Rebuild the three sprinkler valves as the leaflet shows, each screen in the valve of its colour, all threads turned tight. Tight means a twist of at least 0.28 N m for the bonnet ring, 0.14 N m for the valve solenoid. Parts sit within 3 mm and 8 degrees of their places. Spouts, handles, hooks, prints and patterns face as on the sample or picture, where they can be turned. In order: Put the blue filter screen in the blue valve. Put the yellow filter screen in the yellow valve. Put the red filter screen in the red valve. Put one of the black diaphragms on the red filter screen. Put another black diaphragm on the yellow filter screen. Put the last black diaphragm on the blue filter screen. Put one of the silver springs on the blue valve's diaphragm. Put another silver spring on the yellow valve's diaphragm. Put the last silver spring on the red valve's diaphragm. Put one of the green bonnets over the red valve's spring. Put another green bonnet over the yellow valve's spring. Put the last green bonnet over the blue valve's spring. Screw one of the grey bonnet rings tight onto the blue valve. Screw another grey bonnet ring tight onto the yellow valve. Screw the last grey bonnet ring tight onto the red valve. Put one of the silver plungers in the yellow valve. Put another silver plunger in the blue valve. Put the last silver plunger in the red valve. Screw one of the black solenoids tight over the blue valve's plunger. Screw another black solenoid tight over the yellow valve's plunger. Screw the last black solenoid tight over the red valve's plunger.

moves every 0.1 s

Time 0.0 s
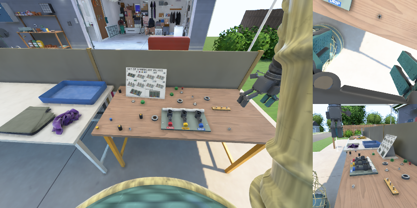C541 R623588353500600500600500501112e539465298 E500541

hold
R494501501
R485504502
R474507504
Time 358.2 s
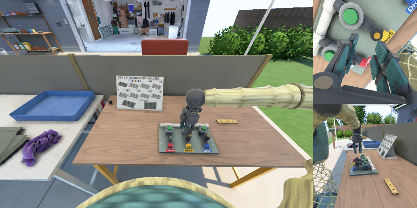C541 R543629344500600500526500404034e659552308 E500541

R498500501 B504500556
B504500564
B504500569
B504500573
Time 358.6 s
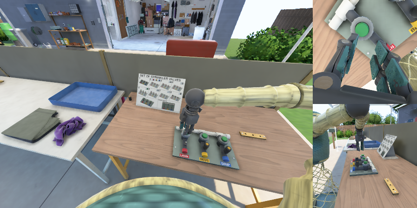C541 R543629344500600500526500404034e660552307 E500541

R499500500 B504500572
B504500569
B503500563
B503500555
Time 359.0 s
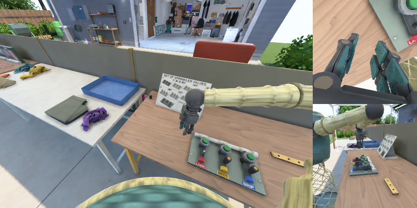C541 R543629344500600500526500404034e659551308 E500541

B502500544
R501499499 B502500531
B501500517
R502500499
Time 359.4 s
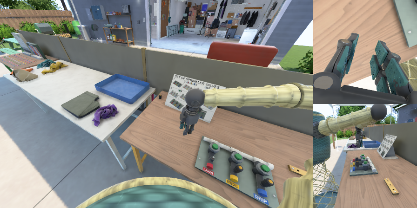C541 R543629343500600500526500404034e657551311 E500541

R501500499
hold
hold
hold
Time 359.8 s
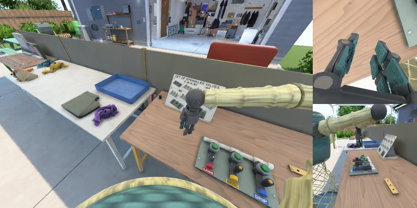C541 R543629343500600500526500404034e657551311 E500541

hold
R497500509500485500517
R494500519500470500500e493501510
R491500530500466500500e490503515
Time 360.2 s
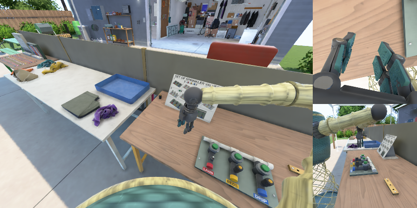C541 R542629348500600500547500412046e656551314 E500541

R490500538500466500500e485501519
R488499544501465500500e481499522
R486499549501465500500e478500524
R485499551500465500500e477501525
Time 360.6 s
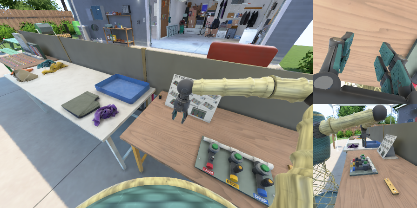C541 R537629366500600500585500447051e648552323 E500541

R485500551500465500500e476504525
R486500551501465500500e475504524
R486500551501465500500e475504523
R485499551501465500500e473504523
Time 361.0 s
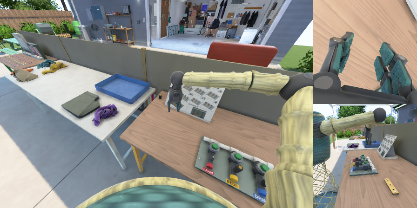C541 R530629391500600499600500504051e636553334 E500541

R485499551501465500500e471504523
R486500552501465500500e471506522
R486500552502465500500e471507521
R486499551502465500500e469508521
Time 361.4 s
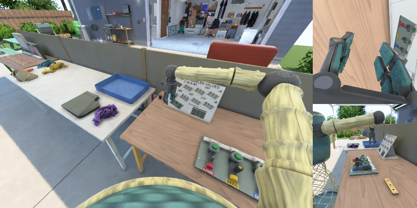C541 R523629414500600499584500555051e623556344 E500541

R486499551501465500500e466508521
R485499551501465500500e463508521
R485500552501465500500e461508520
R486500552501465500500e459509519
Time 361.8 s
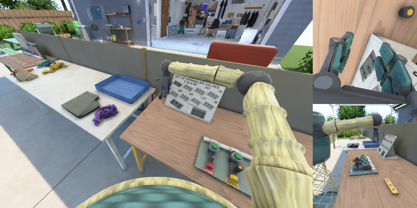C541 R517628436500600498544501590051e607560353 E500541

R486500551502465500500e458511518
R486505550502466500500e454513518
R486512549502468499500e451516516
R488524541502480499500
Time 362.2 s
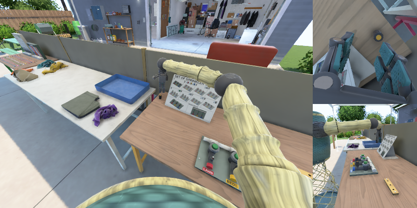C541 R511632457500600499497501600051e586566361 E500541

R491531532501493500500
R495532520501499500500
R498528510
R500519503
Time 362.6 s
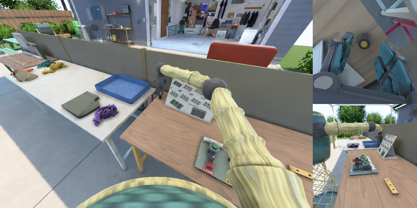C541 R509645464500600499494501600051e574574364 E500541

R500510501
Re501505500
hold
hold
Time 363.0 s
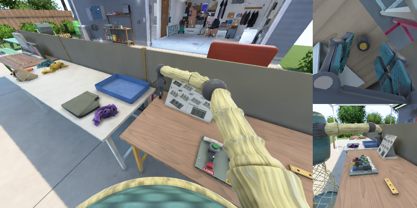C541 R509646465500600500495500600051e573575364 E500541

hold
R500506499
R501513498
R501516498
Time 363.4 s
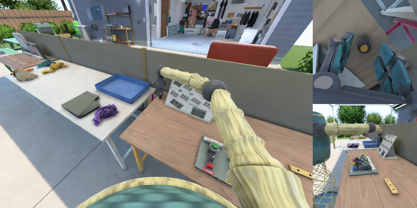C541 R509650464500600500495500600051e574577364 E500541

R501514499501500499487
R500510500
R499507500500500500500
hold
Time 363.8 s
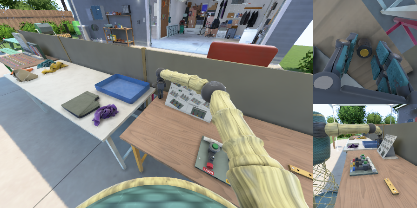C541 R509654464500600500495500600038e574578364 E500541

hold
hold
R500500500500500500481
hold
hold
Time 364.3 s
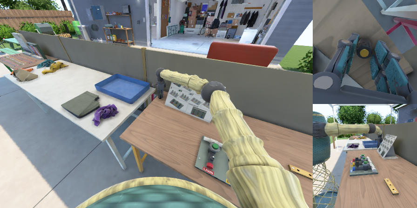C541 R509654464500600500495500600025e573579364 E500541

hold
R500498499
R500490499500500500494
R500480500e504493499
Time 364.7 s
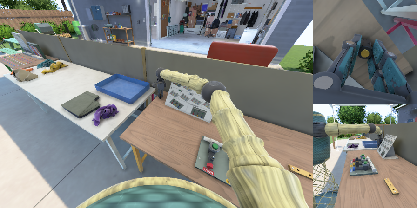C541 R509653464500600500495500600024e574578364 E500541

R500468498e505486499
R501460494e510480498
R503457485
R505461477
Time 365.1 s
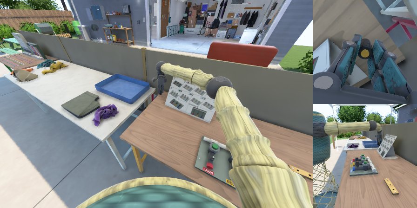C541 R510637461501600501495499600024e580570362 E500541

R506474473
R505487474e527491492
R503496481e519497494
R502499489e510499497
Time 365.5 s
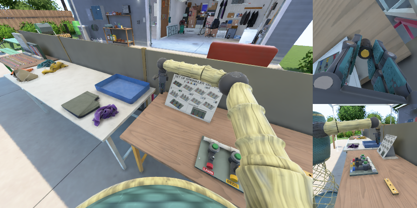C541 R512630451501600501495499600024e591564359 E500541

R500499495
hold
hold
hold
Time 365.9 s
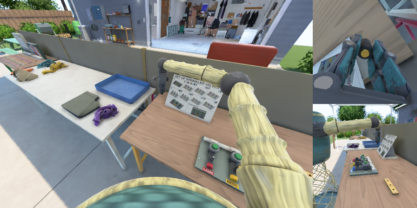C541 R512630449500600500495500600024e592564359 E500541

hold
hold
B492500500
B477500500
B463500501
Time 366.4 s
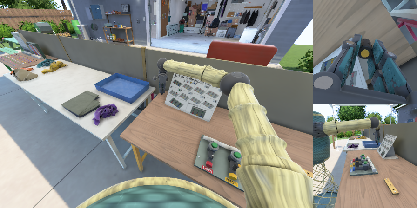C542 R512631448500600499495501600024e591564357 E500541

B453500501
R500494494 B447500501
B446500500
B450500500
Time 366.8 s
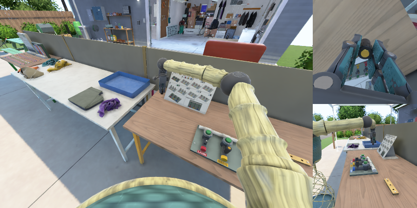C541 R512629450500600501495499600024e592564360 E500541

B460500500
B474500500
hold
hold
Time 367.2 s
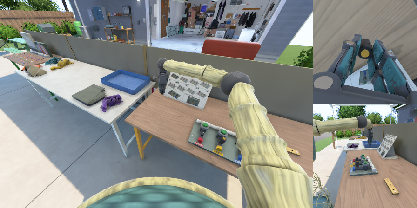C541 R512629450500600501495499600024e592564360 E500541

hold
hold
hold
hold
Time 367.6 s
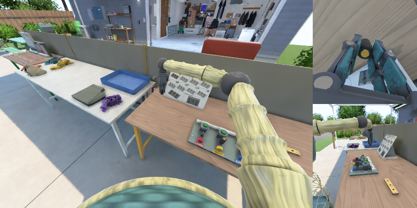C541 R512629449500600501495500600024e592564360 E500541

hold
hold
hold
hold
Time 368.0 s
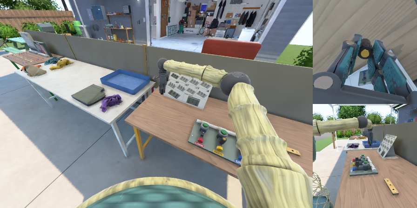C541 R512630449500600500495500600024e592564359 E500541

E497500
E479500
E449500
E416500
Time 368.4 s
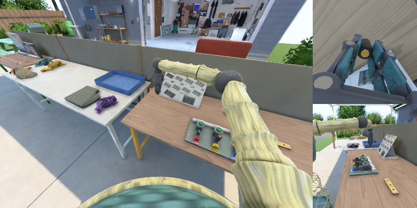C541 R494630449500600500487500599024e581564366 E495541

E391500
E383500
E394500
E422500
